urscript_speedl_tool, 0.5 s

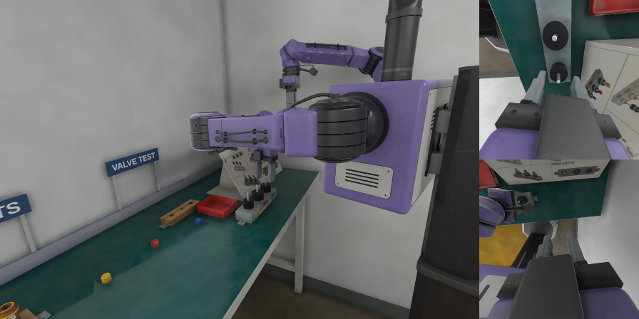R 209 71 994, 0 100 0, 41 0 91, 31. L 82 323 870, 0 100 0, -72 0 69, 52. Base. Camera 419, -1 27 96, 100 5 0

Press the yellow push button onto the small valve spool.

speedl(in_tool([0.000, 0.000, 0.000, 0.00, 0.00, 0.00]), a=5) # right
rq_move(171) # right
speedl(in_tool([0.199, 0.014, -0.055, 0.00, 0.00, -1.24]), a=5) # left
rq_move(153) # left
set_base([0.000, 0.000, 0.000])
